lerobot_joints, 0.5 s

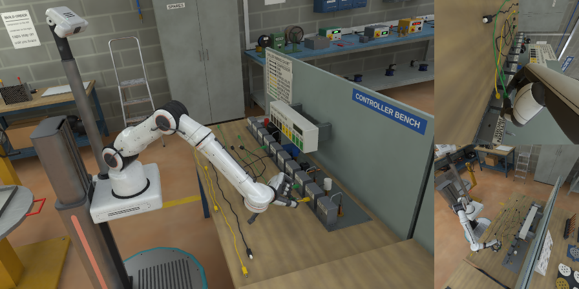R joints 39 51 87 -80 -75 6, 733 -255 82, 80 -3 -60, 8 99 6, 0, tips 21 51 154, 26 80 157, 9 64 89, -15 61 80, -31 59 72. Torso joints 546. Base. Camera 278 -1170 912, 15 87 -47, 97 -22 -11
{"j1.pos": 39.1, "j2.pos": 51.0, "j3.pos": 86.7, "j4.pos": -80.2, "j5.pos": -75.0, "j6.pos": 5.7, "grip.pos": 0, "thumb_x.pos": 21.4, "thumb_y.pos": 51.3, "thumb_z.pos": 153.8, "index_x.pos": 26.4, "index_y.pos": 80.1, "index_z.pos": 157.4, "middle_x.pos": 9.1, "middle_y.pos": 63.8, "middle_z.pos": 88.6, "ring_x.pos": -14.5, "ring_y.pos": 61.2, "ring_z.pos": 79.5, "little_x.pos": -31.4, "little_y.pos": 59.4, "little_z.pos": 71.9, "t1.pos": 546.4, "forward.pos": 0.0, "left.pos": 0.0, "turn_left.pos": 0.0}

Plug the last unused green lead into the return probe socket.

{"j1.pos": 37.9, "j2.pos": 53.0, "j3.pos": 81.3, "j4.pos": -85.9, "j5.pos": -75.7, "j6.pos": 8.7, "grip.pos": 0, "thumb_x.pos": 24.8, "thumb_y.pos": 66.8, "thumb_z.pos": 146.8, "index_x.pos": 29.9, "index_y.pos": 62.1, "index_z.pos": 145.9, "middle_x.pos": 9.1, "middle_y.pos": 64.5, "middle_z.pos": 88.0, "ring_x.pos": -14.5, "ring_y.pos": 61.7, "ring_z.pos": 78.0, "little_x.pos": -30.7, "little_y.pos": 59.3, "little_z.pos": 72.0, "t1.pos": 546.5, "forward.pos": 0.0, "left.pos": 0.0, "turn_left.pos": 0.0}
